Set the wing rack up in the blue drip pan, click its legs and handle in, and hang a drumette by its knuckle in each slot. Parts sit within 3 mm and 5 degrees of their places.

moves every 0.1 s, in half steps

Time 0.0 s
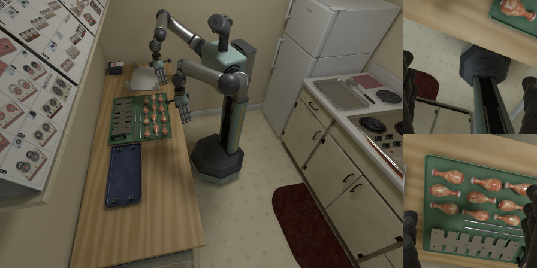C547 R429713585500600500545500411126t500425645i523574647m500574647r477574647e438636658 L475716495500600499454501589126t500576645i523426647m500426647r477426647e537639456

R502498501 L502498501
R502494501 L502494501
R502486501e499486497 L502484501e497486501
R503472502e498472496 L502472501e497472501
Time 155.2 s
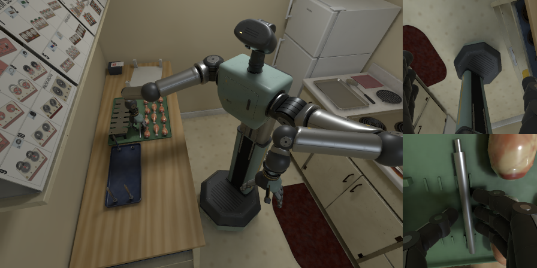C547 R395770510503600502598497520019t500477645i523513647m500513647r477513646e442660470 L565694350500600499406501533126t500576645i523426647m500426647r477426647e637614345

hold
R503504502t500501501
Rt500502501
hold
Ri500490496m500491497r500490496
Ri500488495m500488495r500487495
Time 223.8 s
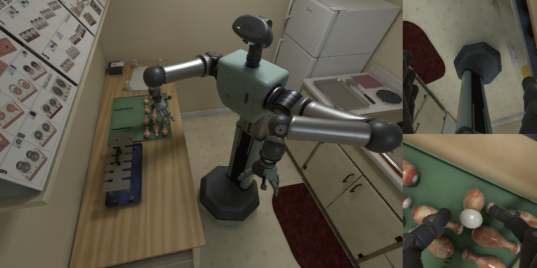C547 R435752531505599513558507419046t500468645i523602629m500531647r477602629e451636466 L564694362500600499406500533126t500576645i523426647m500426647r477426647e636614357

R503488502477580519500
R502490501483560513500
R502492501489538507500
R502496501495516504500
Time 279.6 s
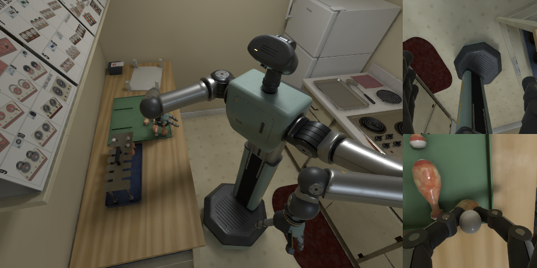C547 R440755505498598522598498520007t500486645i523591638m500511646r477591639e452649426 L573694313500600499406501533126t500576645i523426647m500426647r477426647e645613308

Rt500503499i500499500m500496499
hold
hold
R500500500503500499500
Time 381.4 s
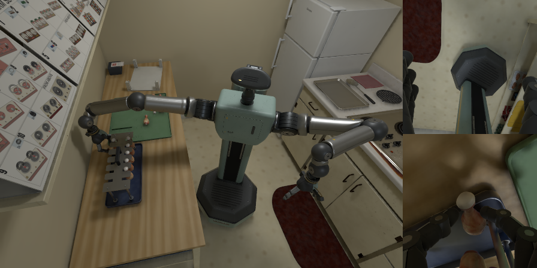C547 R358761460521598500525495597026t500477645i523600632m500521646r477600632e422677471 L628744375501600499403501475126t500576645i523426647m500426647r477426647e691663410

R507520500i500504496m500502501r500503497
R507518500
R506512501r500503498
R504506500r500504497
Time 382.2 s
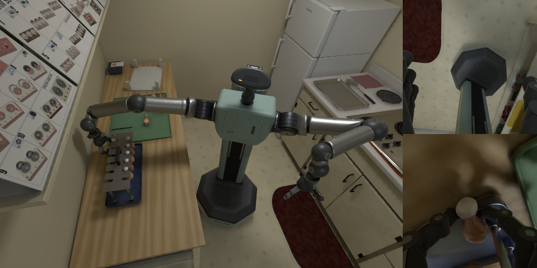C547 R359766460521598500525494597028t500477645i523600631m500522647r477600631e422678469 L628744375501600499403501475126t500576645i523426647m500426647r477426647e691663410

Rt500507500m500493500
R502496501t500510500m500490500
R502496501t500503499m500496499
Rt500505498i500500499m500493497r500499500
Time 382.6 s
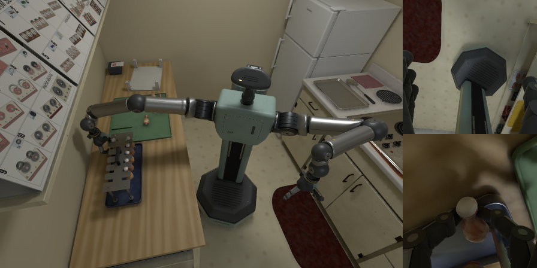C547 R359765460521598500525494597013t500484645i523599632m500514646r477600632e422678469 L628744375501600499403501475126t500576645i523426647m500426647r477426647e691663410

R501494503t500502500i500503497m500498500r500503497
R498492503500500504500t500501500m500499500
R491488504502502508500t500503499i500503497m500495499r500503497
R489488503504502514500i500500499r500499500
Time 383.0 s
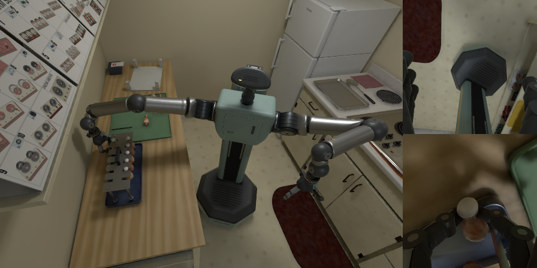C547 R357764460517599501526495597010t500485644i523597634m500513646r477598633e422677468 L628744375501600499403501475126t500576645i523426647m500426647r477426647e691663410

R486490504503502515500t500504499i500498501m500494498r500498502
R484490504503502515500t500503499i500499501r500498501
R484490504503504515500i500500499
R485492505503504515500i500501499
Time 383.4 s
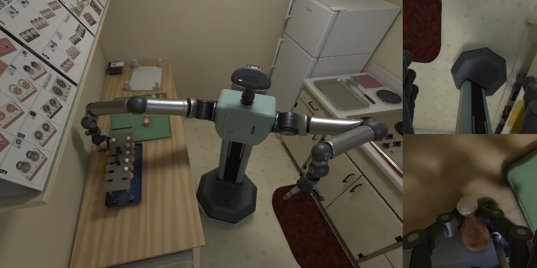C547 R353762461506600503528496596009t500485644i523593637m500512646r477591638e424673460 L628744375501600499403501475126t500576645i523426647m500426647r477426647e691663410

R491492504502502513500r500502499
R496494502i500495503
hold
R501498503
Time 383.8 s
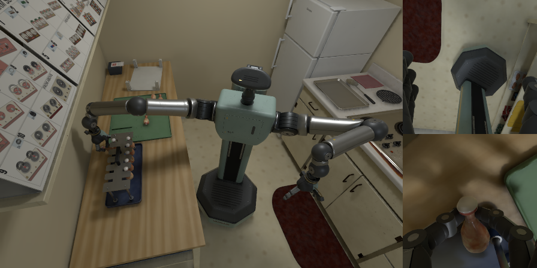C547 R352762461501600504528496596009t500485644i523589639m500512646r477594637e426672456 L628744375501600499403501475126t500576645i523426647m500426647r477426647e691663410

Ri500496502
hold
R501496503501504503500
R497496505500512504500
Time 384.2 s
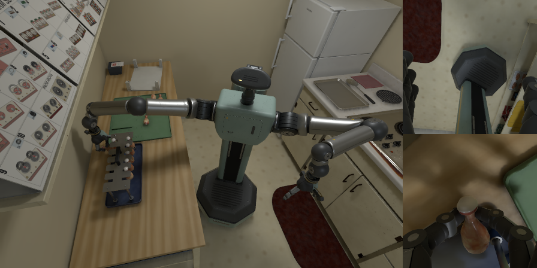C547 R352762461500600504531496595009t500485644i523586640m500512646r477594636e426672456 L628744375501600499403501475126t500576645i523426647m500426647r477426647e691663410

R492494509499520509500
R489494512502526513500
R487494511502530513500
R486494513502530513500
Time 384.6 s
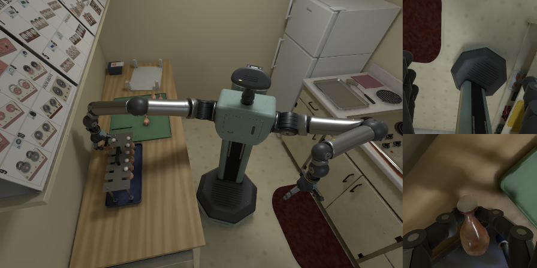C547 R349761464493600505549499587009t500485644i523586641m500512646r477594636e427670453 L628744375501600499403501475126t500576645i523426647m500426647r477426647e691663410

R490494517499532509500
R493494521499534506500
R496498528499536502500
R497498526497534501500i500501500r500499500
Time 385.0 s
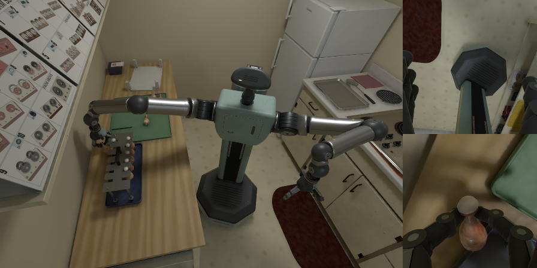C547 R346760468491599506570502572009t500485644i523586641m500512646r477594637e427668455 L628744375501600499403501475126t500576645i523426647m500426647r477426647e691663410

R498496527497534501500t500502500i500502499m500496499r500500499
R498496527497534501500i500502499m500496498r500499500
R500496528497534501500i500502499r500497502
R505498528497534498500t500503499m500495498
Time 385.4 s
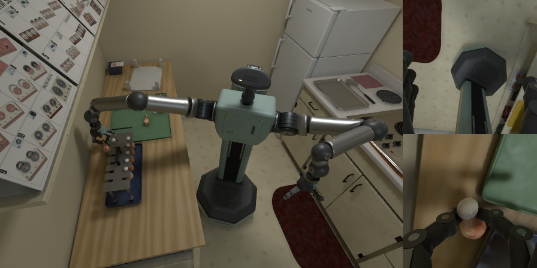C547 R346760474492600505586504551009t500485645i523589639m500512646r477592637e426667460 L628744375501600499403501475126t500576645i523426647m500426647r477426647e691663410

R508498530497534498500
R508496530495534497500
R508496530495534497500
R508498530496532495500
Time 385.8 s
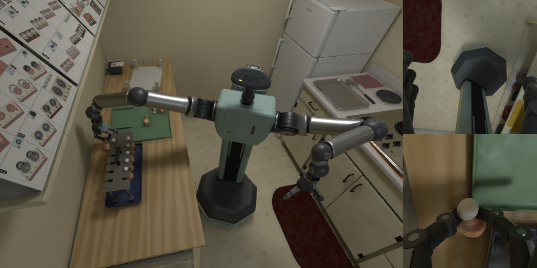C547 R347760480496600503596503528009t500485645i523589639m500512646r477590639e426665466 L628744375501600499403501475126t500576645i523426647m500426647r477426647e691663410

R508498530496530495500
R508498530497530498500
R511496529498524499500
R512496528499518497500
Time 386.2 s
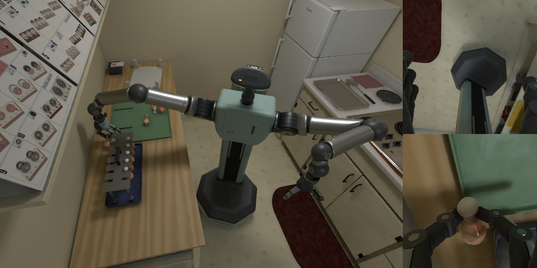C547 R349760487498600501600502508009t500485645i523589639m500512646r477590639e425664472 L628744375501600499403501475126t500576645i523426647m500426647r477426647e691663410

R512496528499514497500
R512498528499512497500
R514498529499510497500
R514498529499510497500
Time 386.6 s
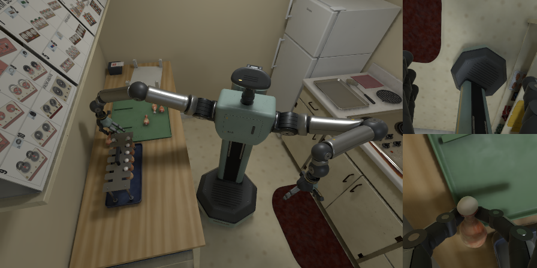C547 R351760493501600500600499499009t500485645i523589639m500512646r477590639e425664475 L628744375501600499403501475126t500576645i523426647m500426647r477426647e691663410

R514498529500510500500i500501499m500496499r500501499
R514498529500510500500
R514496529501510498500
R514498529499510497500
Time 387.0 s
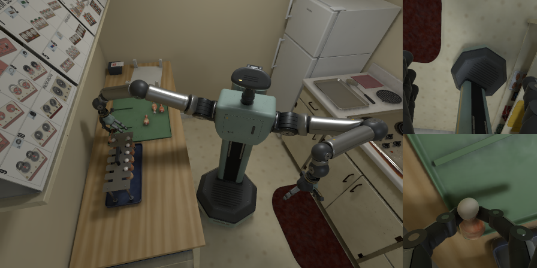C547 R354760499502600500600498491009t500485645i523590638m500512646r477590638e426662478 L628744375501600499403501475126t500576645i523426647m500426647r477426647e691663410

R512498528499510497500
R510498522
R506496513500504500500
hold
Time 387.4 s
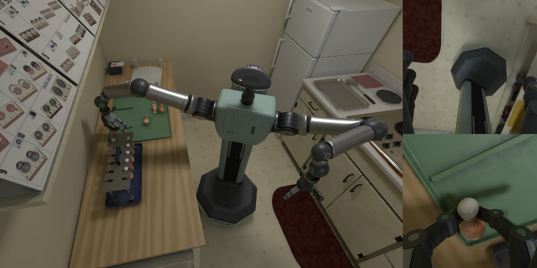C547 R355761502503600500599497486009t500485645i523590638m500512646r477591638e426662480 L628744375501600499403501475126t500576645i523426647m500426647r477426647e691663410

hold
R502498501
R502498504
R504494514
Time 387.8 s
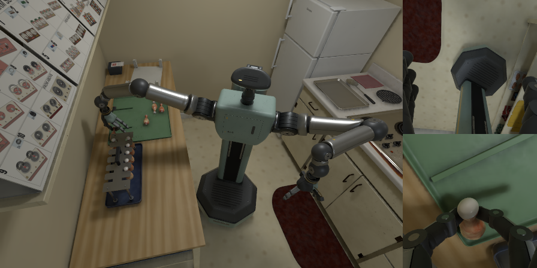C547 R355760503503600500599497486009t500485645i523590638m500512646r477591638e426662480 L628744375501600499403501475126t500576645i523426647m500426647r477426647e691663410

R506488522
R505484531
R505482531
R504482521
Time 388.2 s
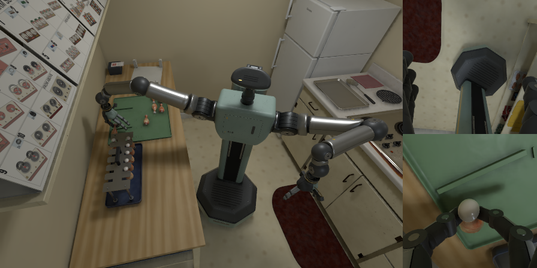C547 R356758509503600500599497486009t500485645i523590638m500512646r477591638e426661483 L628744375501600499403501475126t500576645i523426647m500426647r477426647e691663410

R502484504
R501484487507500500500
R500486477513500498500
R499490469515500497500
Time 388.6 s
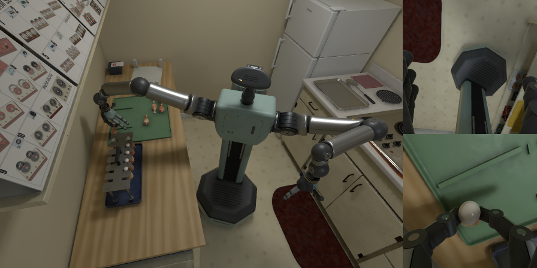C547 R356755505503600506599497486009t500485645i523590638m500512646r477591638e427660479 L628744375501600499403501475126t500576645i523426647m500426647r477426647e691663410

R498492467517500498500
R498494467517500498500
R498496471515500497500
R500498477513500498500
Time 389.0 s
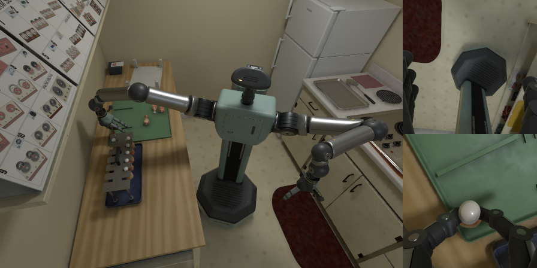C547 R355754498505598518599497486009t500485645i523590638m500512646r477591638e427661469 L628744375501600499403501475126t500576645i523426647m500426647r477426647e691663410

R499498481510500499500
R500498488507500500500
hold
hold
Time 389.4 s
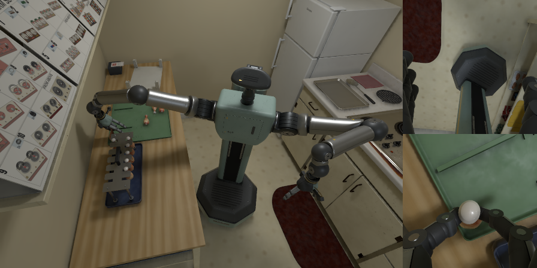C547 R354754496506597522599498485009t500485645i523590638m500512646r477591638e427662465 L628744375501600499403501475126t500576645i523426647m500426647r477426647e691663410

hold
R503498499503500499500
R503500495507500500500
R502500489516500500500
R502500485523500500500
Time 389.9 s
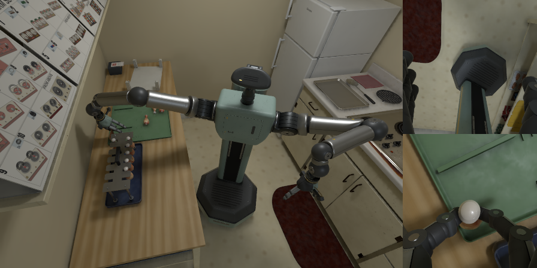C547 R354754495506596528599498485009t500486644i523590638m500512646r477591638e428663461 L628744375501600499403501475126t500576645i523426647m500426647r477426647e691663410

R501502482527500497500
R498502483525500496500
R500504488519500499500
R501502494512500500500
